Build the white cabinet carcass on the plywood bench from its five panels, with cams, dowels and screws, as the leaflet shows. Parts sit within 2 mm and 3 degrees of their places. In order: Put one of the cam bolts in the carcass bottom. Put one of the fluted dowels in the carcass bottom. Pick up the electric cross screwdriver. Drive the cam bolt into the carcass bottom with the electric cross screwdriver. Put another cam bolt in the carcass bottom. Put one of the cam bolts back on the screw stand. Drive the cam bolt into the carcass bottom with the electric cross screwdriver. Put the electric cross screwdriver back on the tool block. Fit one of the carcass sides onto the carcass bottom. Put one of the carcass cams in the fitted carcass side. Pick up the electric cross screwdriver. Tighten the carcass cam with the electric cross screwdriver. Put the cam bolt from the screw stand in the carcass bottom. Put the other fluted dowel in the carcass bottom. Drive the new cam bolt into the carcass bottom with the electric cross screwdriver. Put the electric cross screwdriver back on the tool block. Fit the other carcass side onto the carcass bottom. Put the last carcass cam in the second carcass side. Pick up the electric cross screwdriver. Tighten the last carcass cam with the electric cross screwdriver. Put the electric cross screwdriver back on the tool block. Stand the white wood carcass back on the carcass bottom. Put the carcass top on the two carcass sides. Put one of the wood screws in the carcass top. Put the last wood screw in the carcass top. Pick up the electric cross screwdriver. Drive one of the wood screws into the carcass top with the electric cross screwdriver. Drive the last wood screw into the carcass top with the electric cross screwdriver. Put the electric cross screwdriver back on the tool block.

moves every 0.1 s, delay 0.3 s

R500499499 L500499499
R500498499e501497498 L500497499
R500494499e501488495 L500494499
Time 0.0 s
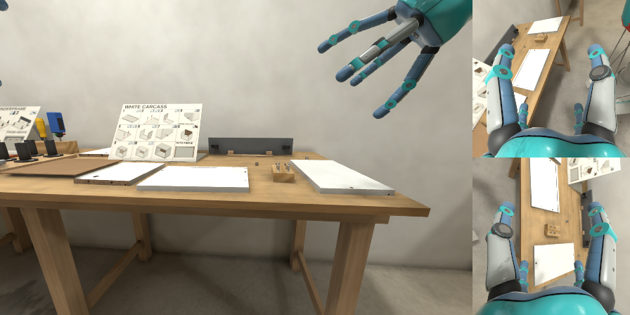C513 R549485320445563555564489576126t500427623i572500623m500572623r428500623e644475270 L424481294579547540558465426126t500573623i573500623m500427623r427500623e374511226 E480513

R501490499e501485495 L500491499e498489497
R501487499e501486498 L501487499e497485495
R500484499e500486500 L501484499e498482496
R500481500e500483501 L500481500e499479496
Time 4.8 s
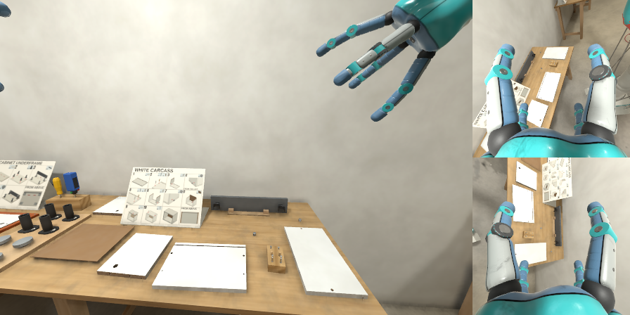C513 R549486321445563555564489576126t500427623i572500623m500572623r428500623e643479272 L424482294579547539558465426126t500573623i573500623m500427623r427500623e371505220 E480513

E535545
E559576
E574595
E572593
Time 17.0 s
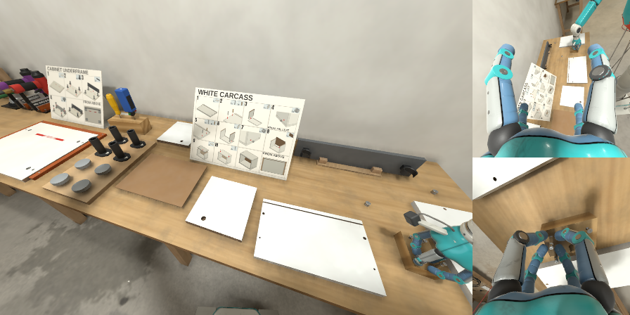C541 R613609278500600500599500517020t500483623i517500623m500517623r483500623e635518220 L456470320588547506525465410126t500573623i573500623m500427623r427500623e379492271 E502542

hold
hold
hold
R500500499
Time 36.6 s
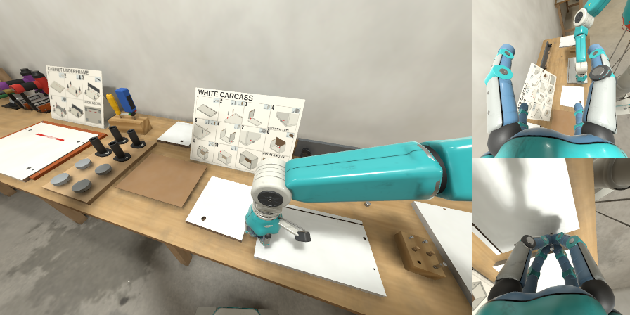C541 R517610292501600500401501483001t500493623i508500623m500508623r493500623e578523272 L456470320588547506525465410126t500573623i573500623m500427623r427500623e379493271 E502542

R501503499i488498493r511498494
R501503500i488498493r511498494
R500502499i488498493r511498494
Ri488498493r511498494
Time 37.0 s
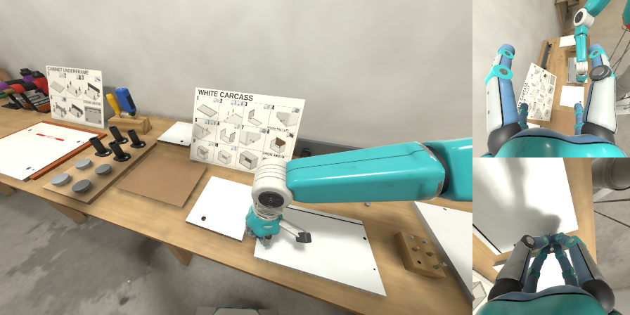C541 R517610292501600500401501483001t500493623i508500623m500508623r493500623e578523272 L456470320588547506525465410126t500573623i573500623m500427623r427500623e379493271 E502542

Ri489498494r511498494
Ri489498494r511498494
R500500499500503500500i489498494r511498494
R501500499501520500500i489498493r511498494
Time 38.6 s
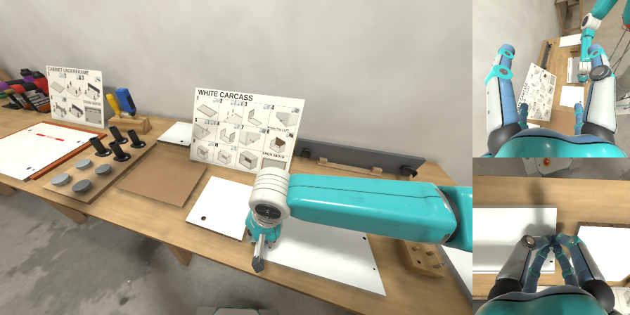C541 R517611292504600507454496589001t500493623i508500623m500507623r493500623e579533261 L456470320588547506525465410126t500573623i573500623m500427623r427500623e379493271 E502542

R502500499500508502500i488498493r511498494
Ri488498493r511498494
Ri488498493r511498494
Ri488498493r511498494
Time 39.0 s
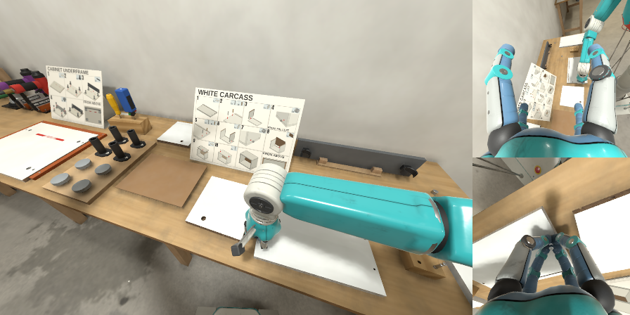C541 R517611292505600503493497600001t500493623i508500623m500507623r493500623e576536257 L456470320588547506525465410126t500573623i573500623m500427623r427500623e379493271 E502542

R501499499i488498493r511498494
R501498499i488498493r511498494
R500498499i488498493r511498494
R500498499i488498493r511498494
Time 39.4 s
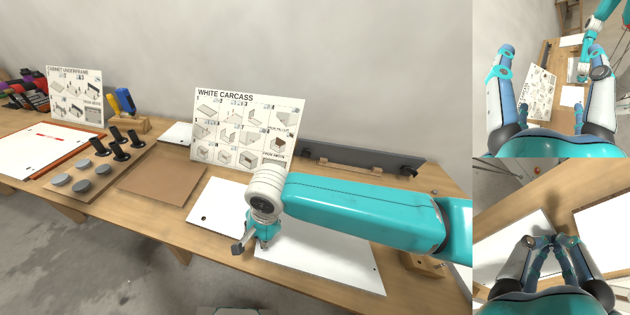C541 R517610292504600503493497600001t500493623i508500623m500507623r493500623e576536257 L456470320588547506525465410126t500573623i573500623m500427623r427500623e379492271 E502542

Ri488498493r511498494
Ri488498493r511498494
Ri488498493r511498494
Ri488498493r511498494
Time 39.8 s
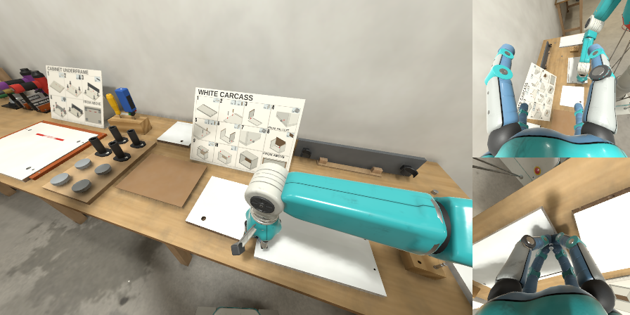C541 R517610292504600503493497600001t500493623i508500623m500507623r493500623e576536257 L456470320588547506525465410126t500573623i573500623m500427623r427500623e379492271 E502542

Ri488498493r511498494
Ri488498493r511498494
Ri488498493r511498494
Ri488498493r511498494
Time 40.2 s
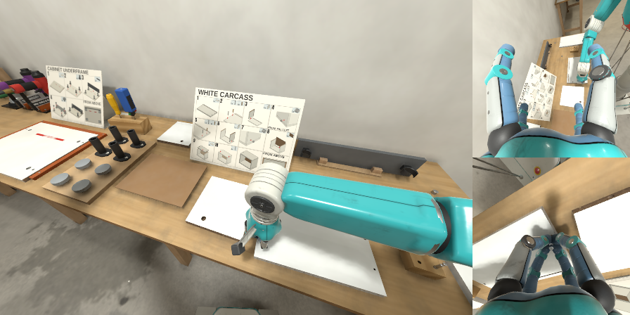C541 R517610292504600503493497600001t500493623i508500623m500507623r493500623e576536257 L456470320588547506525465410126t500573623i573500623m500427623r427500623e379492271 E502542

Ri488498493r511498494
Rt500506497i491499495m500491496r508499496
Rt500502499i497500499m500497499r503500499
Rt500499500i501500500m500501500r499500500
Rt500498500i502500500m500502500r498500500
Rt500497499i503500499m500503499r497500499
Rt500496499i504500499m500504499r496500499
Rt500490500i510500500m500510500r490500500
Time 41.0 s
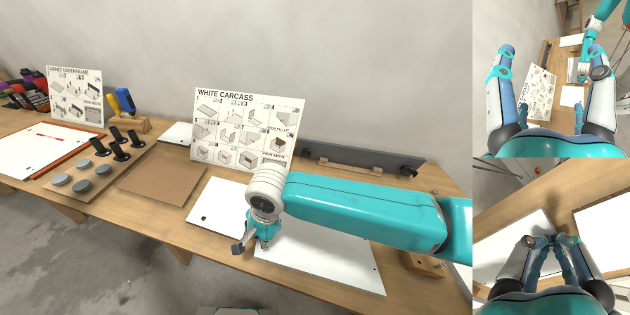C541 R517610292504600503493497600004t500492623i509500624m500508624r492500623e576536257 L456470320588547506525465410126t500573623i573500623m500427623r427500623e379492271 E502542

hold
hold
hold
hold
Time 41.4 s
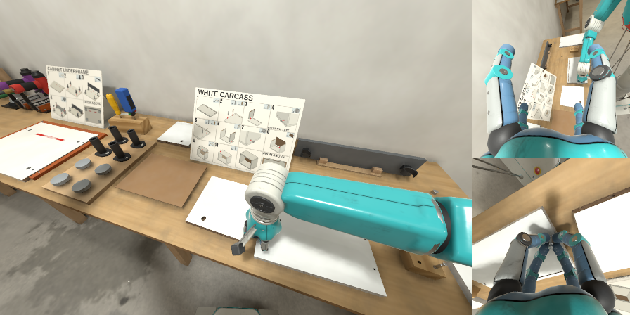C541 R517610292504600503493497600013t500486622i513500623m500513623r487500622e576536257 L456470320588547506525465410126t500573623i573500623m500427623r427500623e379492271 E502542

hold
R500490499t500503500i497500500m500497500r502500500
R500479499t500507497i489500495m500489495r510500495
R502466500t500502500i497500500m500498500r502500500
R505459499500501500500t500507497i489500495m500488495r511500495e516493508
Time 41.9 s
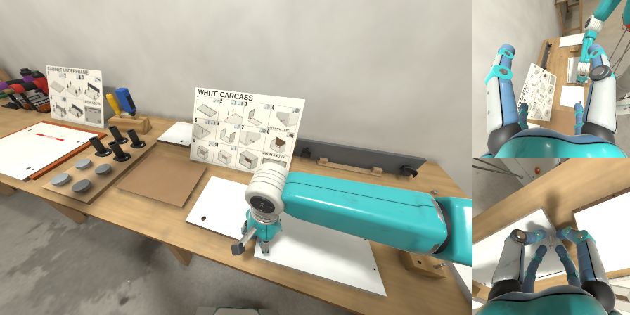C541 R517610292504600503493497600026t500480623i520500623m500520623r481500623e576536257 L456470320588547506525465410126t500573623i573500623m500427623r427500623e379492271 E502542

R517464498500504500500t500498501i503500502m500503502r497500502e524494504
R531475497500508500500r497500502e532496495
R543487496500511501500t500496502i506500503
R550495495500512501500
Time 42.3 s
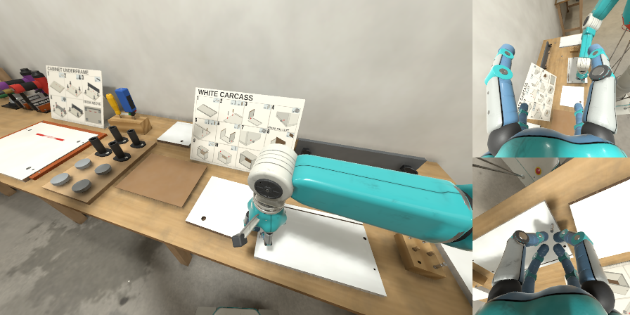C541 R518597292504600503494497600015t500485622i513500621m500513622r486500621e581534259 L456470320588547506525465410126t500573623i573500623m500427623r427500623e379492271 E502542

R553497495500512501500
R553497495500512501500m500501500
R553497495500512501500
R553497495499513501500
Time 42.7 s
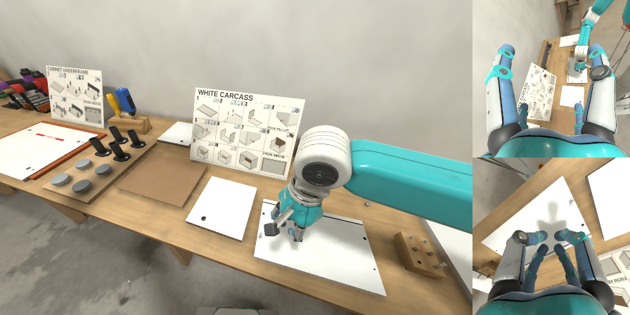C541 R535591290503600503509497600019t500483623i516500623m500516623r484500623e597533254 L456470320588547506525465410126t500573623i573500623m500427623r427500623e379493271 E502542

R552497495499513500500e535485478
R553497495500512500500
R553496495500512501500
R553497495500512501500
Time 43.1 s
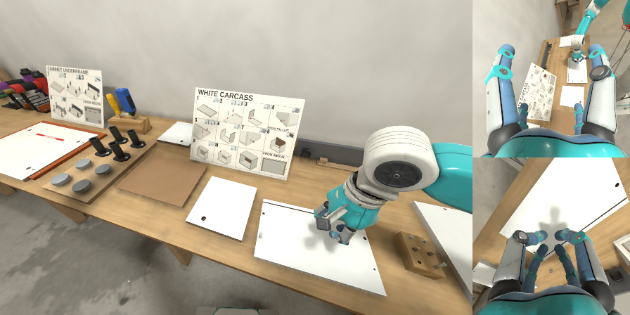C541 R559590289502600502527498596020t500483623i516500623m500516623r484500623e615530243 L456470320588547506525465410126t500573623i573500623m500427623r427500623e379493271 E502542

R553497495500512501500
R554497495500513500500
R553497495500513500500
R551498495499512501500
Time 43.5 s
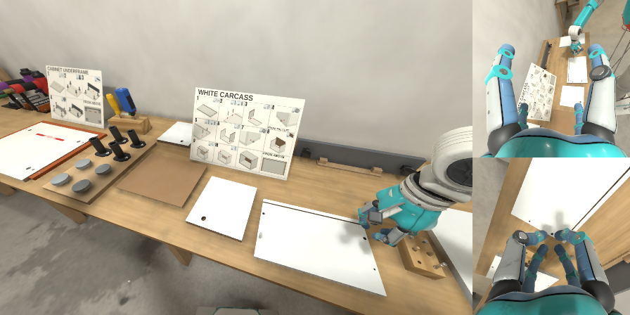C541 R582589287501600501545498589020t500483623i516500623m500516623r484500623e629522233 L456470320588547506525465410126t500573623i573500623m500427623r427500623e379493271 E502542

R546503496499511501500
R536510497500508500500
R522515497500505499500
R509515498
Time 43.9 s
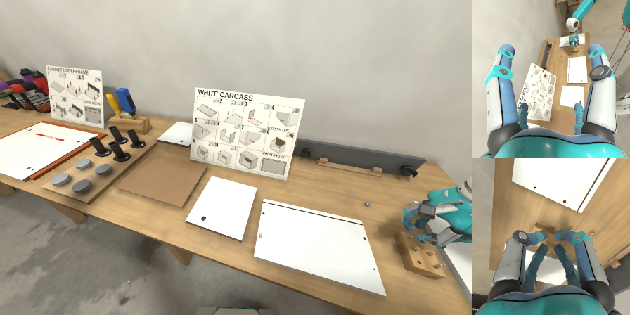C541 R605588286500600500561500579020t500483623i516500623m500516623r484500623e637513224 L456470320588547506525465410126t500573623i573500623m500427623r427500623e379493271 E502542

R502509499
hold
hold
hold
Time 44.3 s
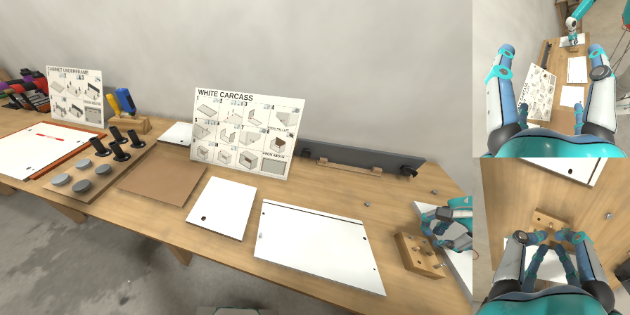C541 R615594285500600500567500574020t500483623i516500623m500516623r484500623e638513222 L456470320588547506525465410126t500573623i573500623m500427623r427500623e379493271 E502542

R499504499
R499510499501501501500
R500514500
R501516499
R500513500
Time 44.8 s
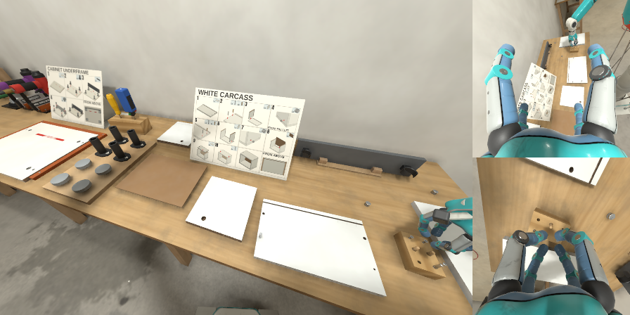C541 R615596285500600500567500574020t500483623i516500623m500516623r484500623e637514222 L456470320588547507525465410126t500573623i573500623m500427623r427500623e379493271 E502542

R500508499
R500503499
R500501499
hold
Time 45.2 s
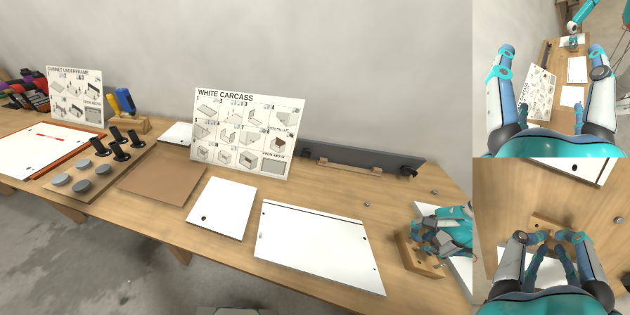C541 R615603285499600500568500573020t500483623i516500623m500516623r484500623e635518222 L456470320588547507525465410126t500573623i573500623m500427623r427500623e379493271 E502542

hold
R500502500
R500505499
R500509499
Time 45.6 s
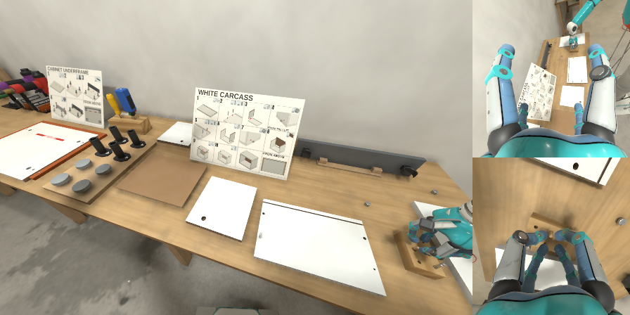C541 R615604285500600500568500573020t500483623i516500623m500516623r484500623e634518222 L456470320588547507525465410126t500573623i573500623m500427623r427500623e379493271 E502542

R501512499
R501511500
R500508500
R500505499
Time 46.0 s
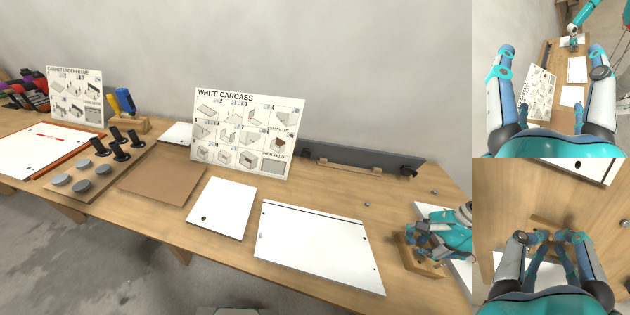C541 R615607285499600500568500573020t500483623i516500623m500516623r484500623e633519222 L456470320588547506525465410126t500573623i573500623m500427623r427500623e379493271 E502542

R500504499
hold
Rt500501500
hold
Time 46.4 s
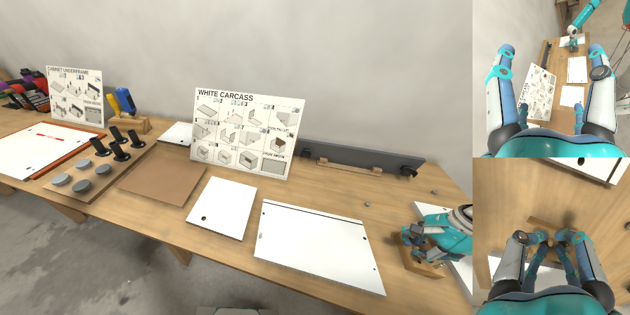C541 R616610285500600501568500573020t500483623i516500623m500516623r484500623e632521223 L456470320588547507525465410126t500573623i573500623m500427623r427500623e379493271 E502542

hold
R500502498i501500500
R500500498t500500501r499500501
R500499498
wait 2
R500500499t500502500i499500500m500499500r501500500
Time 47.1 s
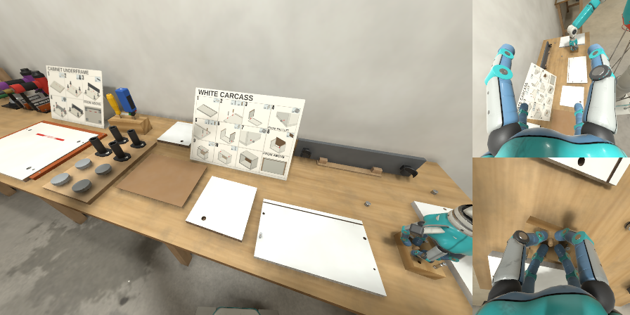C541 R615610285499600501568500573019t500484623i517500623m500516623r484500623e632521223 L456470320588547506525465410126t500573623i573500623m500427623r427500623e379493271 E502542

Rt500506500i495500500m500496500r505500500
hold
Rt500506500i495500500m500495500r505500500
Rt500506500i495500500m500495500r506500500
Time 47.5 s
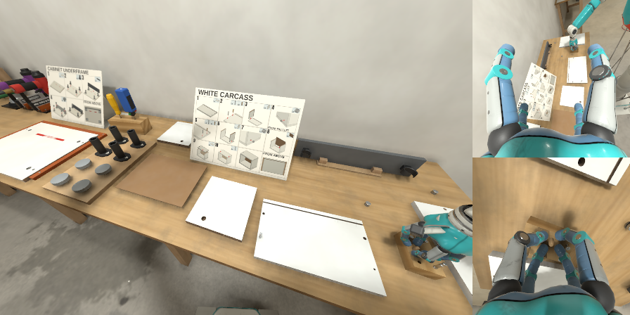C541 R615610285499600500568500573019t500484623i517500623m500516623r484500623e632521223 L456470320588547506525465410126t500573623i573500623m500427623r427500623e379493271 E502542

Rt500505500i495500500m500495500r505500500
Rt500506500i495500500m500495500r506500500
Rt500500499i494500499m500500499r506500499
Rt500503498i496500498m500495498r504500498
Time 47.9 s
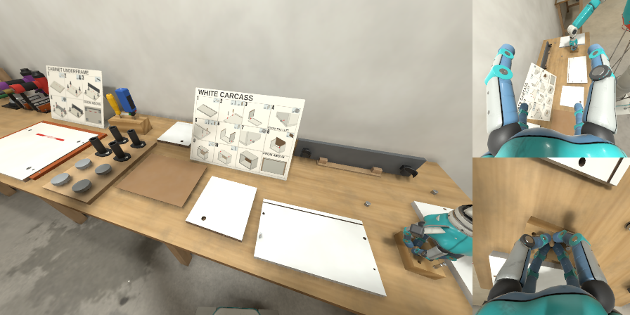C541 R615610285499600500568500573007t500491624i512500623m500512623r489500623e632521223 L456470320588547507525465410126t500573623i573500623m500427623r427500623e379493271 E502542

Rt500507496i492500495m500490495r509500495
Rt500511494i488500492m500485492r512500492
Rt500510495
Rt500509495m500487493
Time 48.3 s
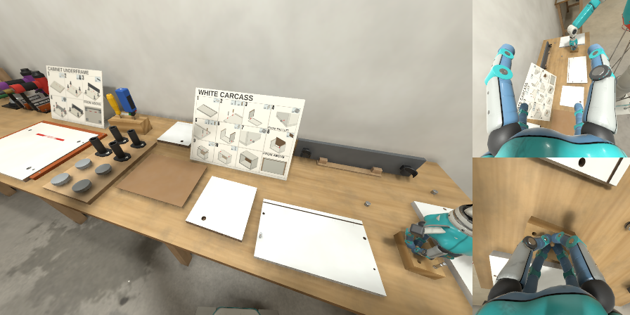C541 R615610285500600500568500573006t500492624i509500624m500511624r492500624e632521223 L456470320588547507525465410126t500573623i573500623m500427623r427500623e379493271 E502542

hold
hold
R500490500
R500479500e510488499
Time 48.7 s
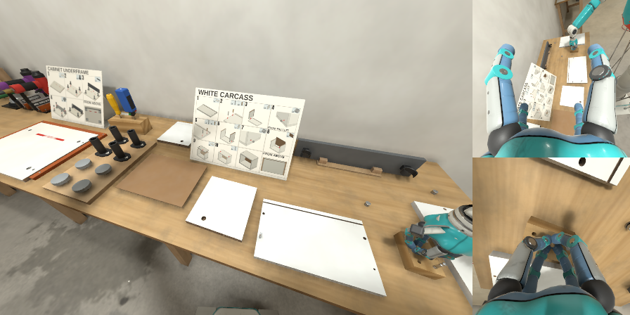C541 R615610285500600500568500573003t500494623i508500623m500510623r492500623e632521223 L456470320588547507525465410126t500573623i573500623m500427623r427500623e379493271 E502542

R500465500
R496456501500498500500
R486461503500491500500
R475472507500484500500
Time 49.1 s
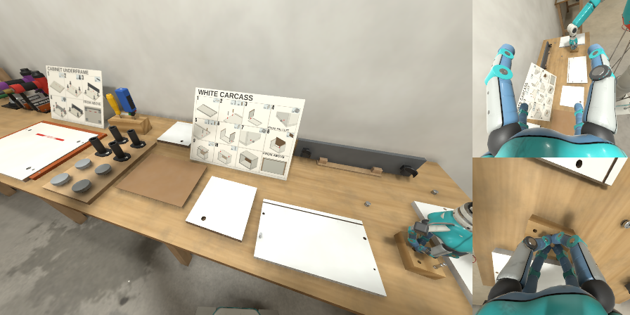C541 R615606285500600500568500573003t500494623i508500623m500510623r492500623e634519223 L456470320588547506525465410126t500573623i573500623m500427623r427500623e379492271 E502542

R462486511499476500500
R452496514500469500500
R448501515500467500500
R448501514500467500500
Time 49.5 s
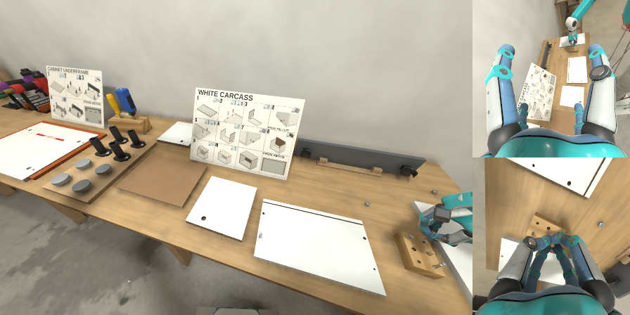C541 R610591286500600501558500581003t500494623i508500623m500510623r492500623e638512224 L456470320588547507525465410126t500573623i573500623m500427623r427500623e379492271 E502542

R448501514500466500500
R448502514500466500500
R447502514500466500500
R448501514500467500500
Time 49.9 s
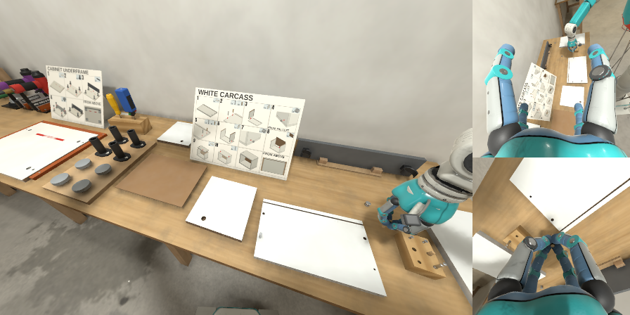C541 R588590292500600500514500599003t500494623i508500623m500510623r492500623e631518236 L456470320588547507525465410126t500573623i573500623m500427623r427500623e379492271 E502542

R448501514500467500500
R449501514500467500500
R448501514500467500500
R448501514500467500500
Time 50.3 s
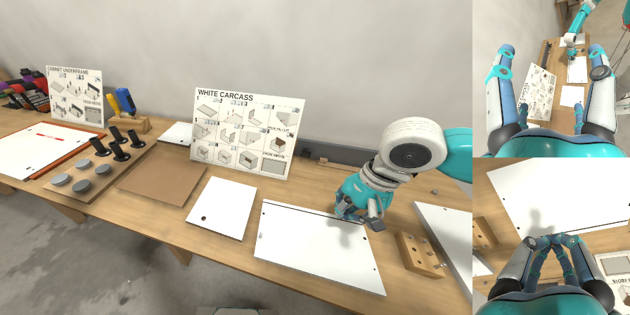C541 R565592298500600500463500593003t500494623i508500623m500510623r492500623e618522251 L456470320588547507525465410126t500573623i573500623m500427623r427500623e379492271 E502542

R447501514500466500500
R449502514500467500500
R458509511500473501500
R468516508501479501500
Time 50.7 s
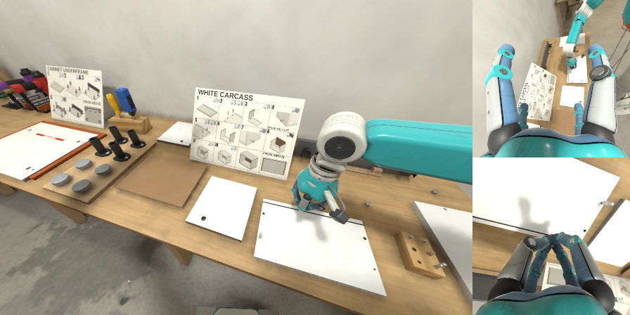C541 R542593304500600500423500563003t500494623i508500623m500510623r492500623e601523265 L456470320588547507525465410126t500573623i573500623m500427623r427500623e379492271 E502542

R482519504501488500500i489501494m500486492r511501494
R493517502500495500500
R499510500
hold
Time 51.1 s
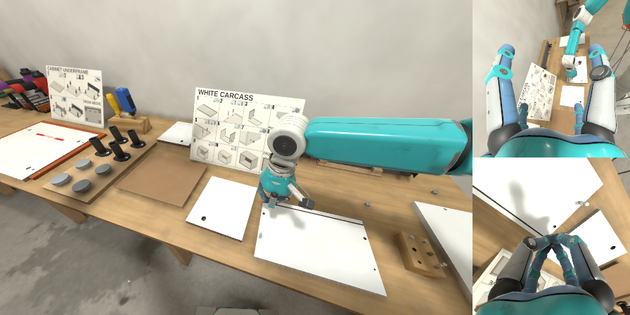C541 R524597309500600500404500527003t500494623i508500623m500510623r492500623e583522272 L456470320588547507525465410126t500573623i573500623m500427623r427500623e379492271 E502542

R500499499501500500500
hold
hold
R501504499
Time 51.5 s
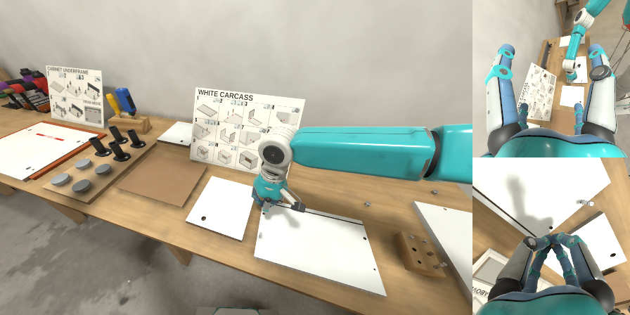C541 R522602310500600499402500522003t500494623i508500623m500510623r492500623e578523272 L456470320588547506525465410126t500573623i573500623m500427623r427500623e379492271 E502542

R502509499
R501509499
R501507499
R501504499
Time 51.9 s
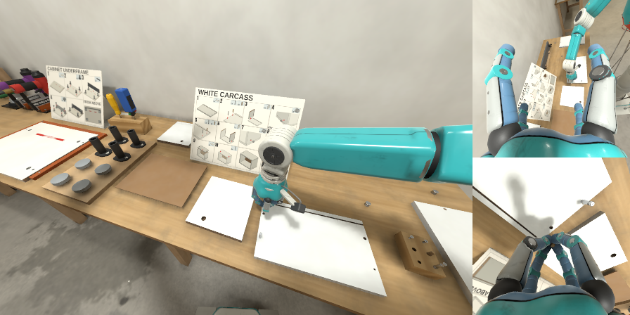C541 R522603310500600500402500522003t500494623i508500623m500510623r492500623e578523272 L456470320588547506525465410126t500573623i573500623m500427623r427500623e379492271 E502542

Ri489501494r511501494
Ri489501494r511501494
Ri489501494r511501494
R500499499i489501494r511501494
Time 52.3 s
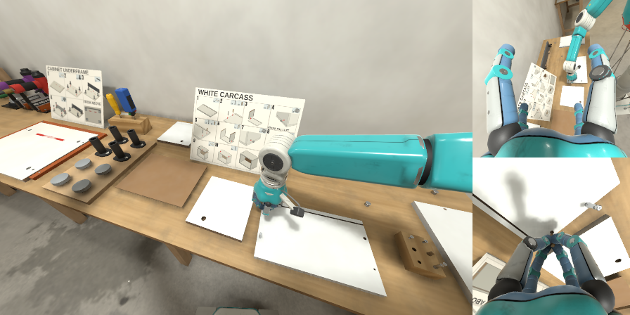C541 R523607310500600500402500522003t500494623i508500623m500510623r492500623e577525271 L456470320588547506525465410126t500573623i573500623m500427623r427500623e379492271 E502542

R500501499i489501494r511501494
R500504500i489501494r511501494
R500505500i489501494r511501494
R500504499i489502494r511502494
R500503499i489502494r511502494
R500504500i489502494m501486492r511502494
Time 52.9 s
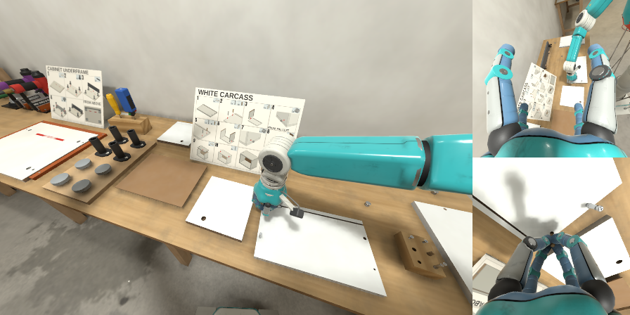C541 R523608310500600500402500522003t500494623i508500623m500510623r492500623e576525271 L456470320588547506525465410126t500573623i573500623m500427623r427500623e379492271 E502542

R500504499i489502494m501486492r511502494
R500504499i489502494m501486492r511502494
R500505499i489502494m501486492r511502494
R500505499i489502494m501486492r511502494
